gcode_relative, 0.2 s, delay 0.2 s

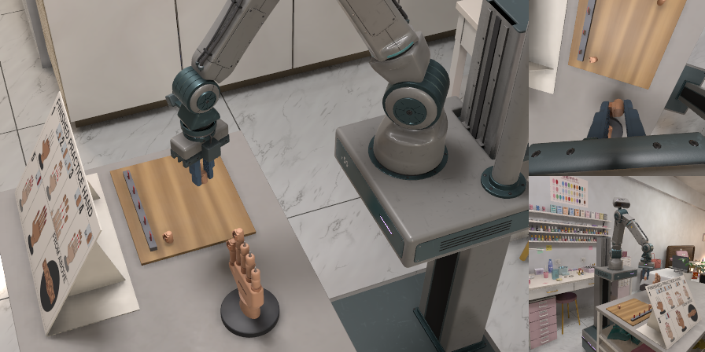R 485 -74 212, 1 0 -100, -93 -37 -1, 20. Base. Camera 796 1143 1470, -24 -66 -71, -93 35 -1

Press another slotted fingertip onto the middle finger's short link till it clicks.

G91 G1 X-4.5 Y49.2 Z12.5 A0.0 B0.1 C-4.4 S10.6
